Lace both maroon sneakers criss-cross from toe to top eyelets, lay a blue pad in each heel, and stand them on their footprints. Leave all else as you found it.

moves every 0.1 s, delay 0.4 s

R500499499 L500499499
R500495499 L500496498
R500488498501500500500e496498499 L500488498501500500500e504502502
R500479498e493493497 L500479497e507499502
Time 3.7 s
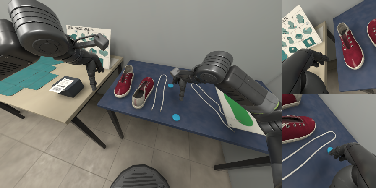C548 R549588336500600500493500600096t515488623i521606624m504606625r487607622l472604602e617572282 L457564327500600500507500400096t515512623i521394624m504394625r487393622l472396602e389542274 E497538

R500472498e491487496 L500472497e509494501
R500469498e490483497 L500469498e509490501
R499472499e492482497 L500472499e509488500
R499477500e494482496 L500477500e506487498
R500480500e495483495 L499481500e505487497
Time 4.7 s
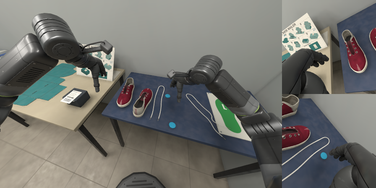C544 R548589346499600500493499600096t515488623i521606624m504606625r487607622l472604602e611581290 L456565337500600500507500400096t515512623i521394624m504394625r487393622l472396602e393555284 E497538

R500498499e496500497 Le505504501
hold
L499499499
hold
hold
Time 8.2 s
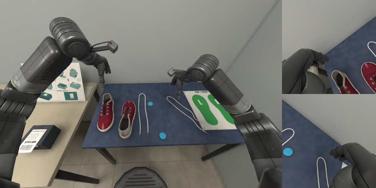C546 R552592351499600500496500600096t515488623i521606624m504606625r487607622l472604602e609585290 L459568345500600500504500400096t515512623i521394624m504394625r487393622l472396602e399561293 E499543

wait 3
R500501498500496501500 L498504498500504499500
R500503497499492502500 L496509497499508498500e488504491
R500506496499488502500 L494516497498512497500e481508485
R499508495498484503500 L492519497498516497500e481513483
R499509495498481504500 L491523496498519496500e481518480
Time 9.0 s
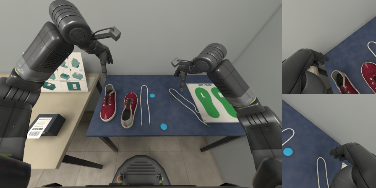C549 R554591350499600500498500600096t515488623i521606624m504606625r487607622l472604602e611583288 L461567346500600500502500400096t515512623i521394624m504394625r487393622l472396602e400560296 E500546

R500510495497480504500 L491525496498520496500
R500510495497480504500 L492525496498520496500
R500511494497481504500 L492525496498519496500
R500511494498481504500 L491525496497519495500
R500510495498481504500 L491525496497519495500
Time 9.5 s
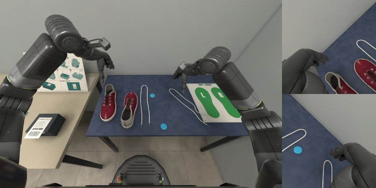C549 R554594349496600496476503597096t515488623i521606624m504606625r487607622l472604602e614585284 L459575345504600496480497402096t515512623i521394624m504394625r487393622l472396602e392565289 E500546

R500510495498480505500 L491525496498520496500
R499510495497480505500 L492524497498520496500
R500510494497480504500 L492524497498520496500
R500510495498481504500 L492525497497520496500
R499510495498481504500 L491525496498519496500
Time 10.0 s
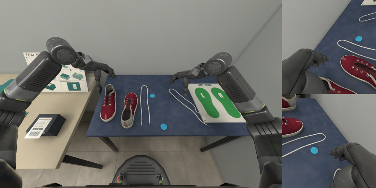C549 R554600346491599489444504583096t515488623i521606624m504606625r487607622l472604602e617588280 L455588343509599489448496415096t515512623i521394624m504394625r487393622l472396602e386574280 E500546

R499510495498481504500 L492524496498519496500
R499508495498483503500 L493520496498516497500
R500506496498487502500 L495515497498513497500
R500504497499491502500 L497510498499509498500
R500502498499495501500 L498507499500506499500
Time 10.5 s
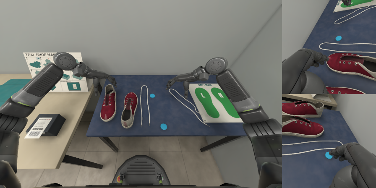C549 R554606344489598482420502560096t515488623i521606624m504606625r487607622l472604602e615590280 L451601342512598482422498438096t515512623i521394624m504394625r487393622l472396602e385579276 E500546

R500501498500497500500 L499503498500503500500
R500499498500499500500
R500499499
hold
hold
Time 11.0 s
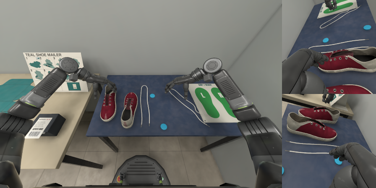C549 R553609342489597477409500541096t515488623i521606624m504606625r487607622l472604602e613591282 L448609341512597477411500455096t515512623i521394624m504394625r487393622l472396602e387583276 E500546

hold
hold
R500498498 L500498499
hold
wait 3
Ri499500500m500493500r500499500
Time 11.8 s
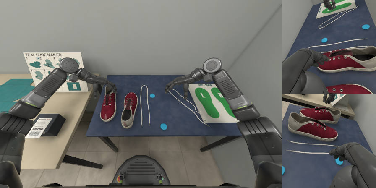C549 R553609342489597476409500541096t515488623i521606624m504606625r487607622l472604602e613591282 L448609340511597477410500456096t515512623i521394624m504394625r487393622l472396602e387583277 E500546

Ri497500500m500467494r500480501l501492504
Ri495500500m501444473r501448487l503463506
Ri495500500m502449457r502437457l507439486
Rm501472460r502458447l506446460
Rr502485460l505473455
Rm501497492r501498487l501496473
Rm501499495r500500498l500500491
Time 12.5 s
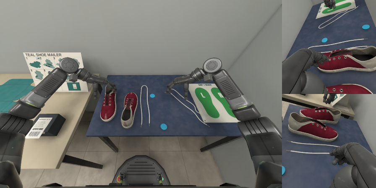C549 R553609342489597476409500541086t515488623i518605624m505572618r488583622l473592608e613591282 L448609340511597477410500456096t515512623i521394624m504394625r487393622l472396602e387583277 E500546

Rr500500498
R497499502t500503501i500491502r500501496l500500496
R488499513t500509502i500486502
R478501523501503499500t500511501i500484501
R475507526502509497500t500511501i500488500
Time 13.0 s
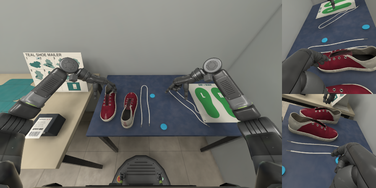C549 R553609342489597476409500541072t515488623i515605624m506543577r490539570l479539563e613591282 L448609340511597477410500456096t515512623i521394624m504394625r487393622l472396602e387583277 E500546

R478513523504515495500t500510500i500496500
R483516518506518493500t500510500i500495500
R486516514506519493500t500502500i500496500m500500499
R487516512506519493500t500512500i501483499m500500497r500500498l500500498
R487517512506519494500t500502500i500499500m499500500r500500501l501500500
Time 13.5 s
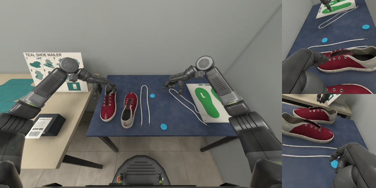C549 R546610349490597478411501545052t515499625i515588625m507543575r490540566l479539560e606591288 L448609340511597477410500456096t515512623i521394624m504394625r487393622l472396602e387583277 E500546

R486517513506519494500m500500501r500500501 L500499499
R486517513506519493500t500499499r500500501l500500501
R486516513506519493500
R487516512505519493500
R487516512505519494500
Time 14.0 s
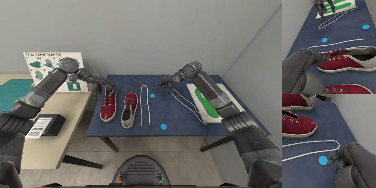C549 R539619358496599489430505571033t515511625i516576625m506543573r490540565l479539559e603595288 L448609340511597477410500456096t515512623i521394624m504394625r487393622l472396602e387583277 E500546

R487517513506519493500
R486518514506519493500
R485520515505518494500
R485521516504512496500
R486519515
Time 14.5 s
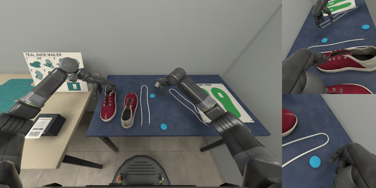C549 R532628365505600498457504590038t515510624i515583625m507543575r490540566l479539560e594599291 L448609340511597477410500456096t515512623i521394624m504394625r487393622l472396602e387583276 E500546

R492511510501502499500
hold
R501499500
hold
hold
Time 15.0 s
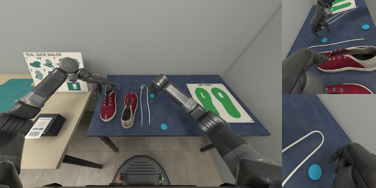C549 R525638373513599502480500598038t515510624i515583625m507543575r490540566l479539560e581603294 L448609340512597477410500456096t515512623i521394624m504394625r487393622l472396602e387583276 E500546

hold
R501509500
R502517500
R502521500500499500500
R502517500
R501513500
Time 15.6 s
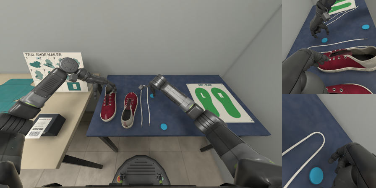C549 R524639374514599503481500598038t515510624i515583625m507543575r490540566l479539560e579603295 L448609340512597477410500456096t515512623i521394624m504394625r487393622l472396602e387583276 E500546

R501510499
R501505499
hold
hold
Rt500504500i500497500
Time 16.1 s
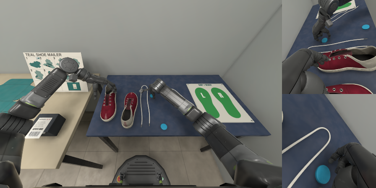C549 R524648375514599503480500598038t515510624i515583625m507543575r490540566l479539560e578605293 L448609340512597477410500456096t515512623i521394624m504394625r487393622l472396602e387583276 E500546

Rt500506500i500495500
Rt500506500
Rt500505500i500495500
Ri500495500
Rt500503500i500495500
Rt500503500i501495500
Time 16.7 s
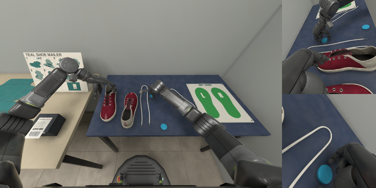C549 R524649375514599503480500598035t515513624i515582625m507543575r490540566l479539560e578606292 L448609340512597477410500456096t515512623i521394624m504394625r487393622l472396602e387583277 E500546

Rt500503500i501494500
Rt500503500
Rt500503500i500494500
Rt500503500i500494500
Rt500503500i500494500
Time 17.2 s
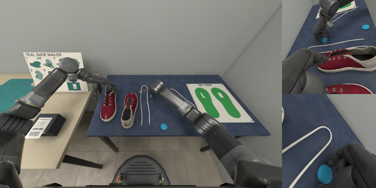C549 R524649375514599503480500598027t515518624i514577625m507543575r490540566l479539560e578606292 L448609340512597477410500456096t515512623i521394624m504394625r487393622l472396602e387583277 E500546

Rt500501500i501496499
Rt500505499i501493498m500500497r500500498l500501498
Rr500500497l501500497
Rt500506499m500500497r500500497l501500497
Rm500500497r500500497l501500498
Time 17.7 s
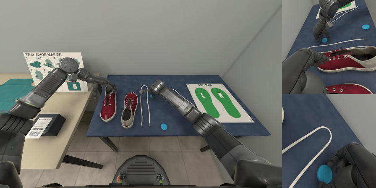C549 R524649375514599503480500598022t515521624i515573626m507543575r490540566l479539560e578606292 L448609340512597477410500456096t515512623i521394624m504394625r487393622l472396602e387583277 E500546

Rm500500497r500500497l500500498
Rm500500497l500501498
hold
R501493501m500501498r500501498l500501499
R501480504
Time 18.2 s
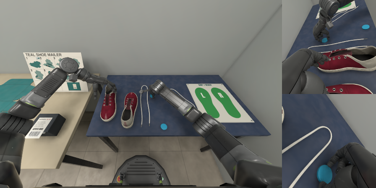C549 R524649375514599503480500598021t515522624i515572625m507544571r490540563l479539556e578606292 L448609340512597477410500456096t515512623i521394624m504394625r487393622l472396602e387583277 E500546

R502469512
R503467523
R505475534e486475522
R506487544e478473524
R506499547500501500500
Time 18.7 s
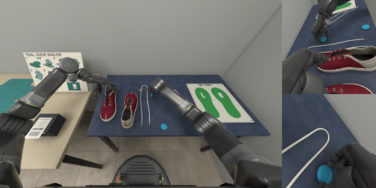C549 R524645376514599503480500598021t515522624i515571625m507544567r490541559l479541554e578605293 L448609340512597477410500456096t515512623i521394624m504394625r487393622l472396602e387583276 E500546

R505507543
R505512537
R504520524
R503525513
R502523504
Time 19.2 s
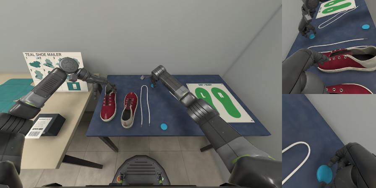C549 R526638395514599502481501598021t515522624i515571625m507545567r490541559l479541554e569593303 L448609340511597477410500456096t515512623i521394624m504394625r487393622l472396602e387583276 E500546

R501515501
R501508499
R501502499501500500500
hold
hold
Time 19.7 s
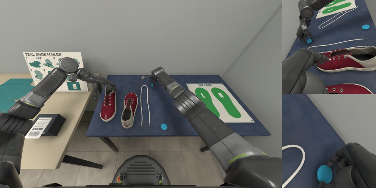C549 R527648404514599502481501598021t515522624i515571625m507545567r490541559l479541554e553585307 L449609340512597477410500456096t515512623i521394624m504394625r487393622l472396602e387583276 E500546

Rt501504500i501496500r500501500
Rt500501500i500499500r500501500
Rt500499500i500501500r500499500
R501500498t500499500i500502500r500499500
Rt500498500i500502500
Rt500497500i500503500
Rt500495500i500505500m500500502r500500501l500500501
Rt500494500i500506500m500499504r500500502l500500502
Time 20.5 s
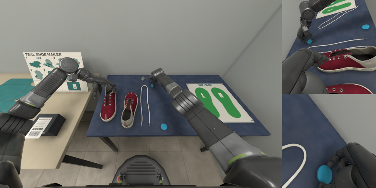C549 R527649405514599503481500598023t515520624i515572625m507545567r491541559l479541554e551584307 L449609340512597477410500456096t515512623i521394624m504394625r487393622l472396602e387583276 E500546

Rt501494500i500507500m500499505r500499503l500500503
Rm500499505r500499503l500500502
R501496498t501495500i500506500l500500502
R501482498t501493500i501508500r500500502
R501468496t500496500i500504500r499501503l501499502e524501501
R502467485t500499500i500500501e536508497
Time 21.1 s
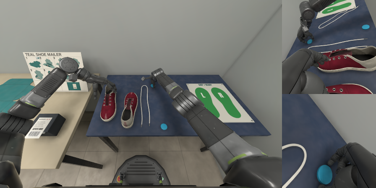C549 R527649405514599503481500598031t515515624i515578625m507544571r491540561l478540556e552584307 L449609340512597477410500456096t515512623i521394624m504394625r487393622l472396602e387583276 E500546

R503476473t500502500l500499501
R505483464i500498500l500499501
R505487455
R506493446
R506496441
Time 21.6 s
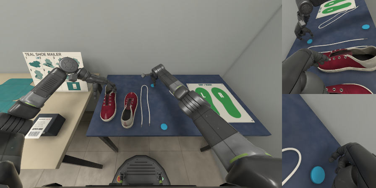C549 R527640403514599503481500598041t515509624i515586625m507543574r490540565l479540559e561586307 L449609340512597477410500456096t515512623i521394624m504394625r487393622l472396602e387583276 E500546

R507497441e536517475
R506498442e533514475
R506499442e529512475
R506500441e526512474
R506500441e525510474
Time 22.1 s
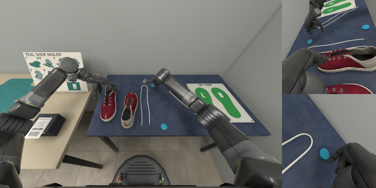C549 R530635380514599503481499598038t516510624i515583625m507543574r490540566l479539560e582598297 L448609340512597477410500456096t515512623i521394624m504394625r487393622l472396602e387583276 E500546

R506500442
R506499442
R506499442
R506501442
R505505443
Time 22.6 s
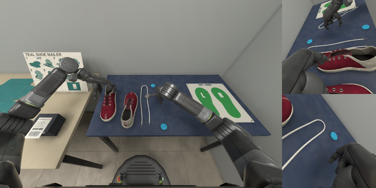C549 R533634351514599503481499598038t516510624i515583625m507543574r490540566l479539560e597604284 L448609340512597477410500456096t515512623i521394624m504394625r487393622l472396602e387583276 E500546

R505509447e515504473
R504511457e513503477
R503510469
R502506484
R501502495
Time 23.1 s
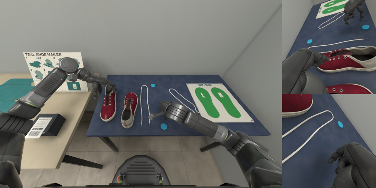C549 R537635322514599503481499598038t516510624i515583625m507543574r490540566l479539560e607608271 L448609340512597477410500456096t515512623i521394624m504394625r487393622l472396602e387583277 E500546

hold
hold
hold
hold
R502512501
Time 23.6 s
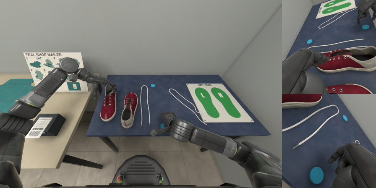C549 R538639309514599503481500598038t516510624i515583625m507543574r490540566l479539560e611609264 L448609340512597477410500456096t515512623i521394624m504394625r487393622l472396602e387583277 E500546

R502524502
R502526501
R501518501
R501510500
hold
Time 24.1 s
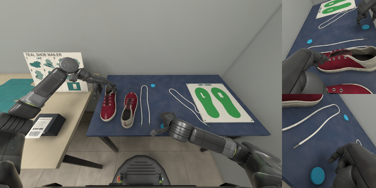C549 R538642309514599502481500598038t516510624i515583625m507543574r490540566l479539560e611609263 L448609340512597477410500456096t515512623i521394624m504394625r487393622l472396602e387583277 E500546

hold
Rt500502500i500497500
Rt500504500i500494500
hold
Rt500504500i500495500
Rt500504500i500495500
Rt500504500i500495500
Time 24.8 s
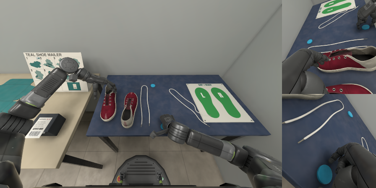C549 R539649310514599503481500598038t515510624i515583625m507543574r490540566l479539560e612611260 L448609340512597477410500456096t515512623i521394624m504394625r487393622l472396602e387583277 E500546

Rt500504500i500495500
Rt500504500i500495500
Rt500504500i500495500
Rt500504500i500495500
Rt501504500i501495500
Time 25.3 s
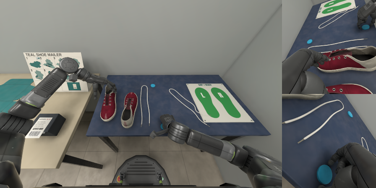C549 R539649310514599503481500598030t515515624i514577625m507543574r490540566l479539560e612611260 L448609340512597477410500456096t515512623i521394624m504394625r487393622l472396602e387583277 E500546

Rt501504500i501495500
Rt501504500i501494500
Rt500502500i500497500
Rt500505499i501494499m500500498r500500498l500501498
Rm500500497r500500497l501500497
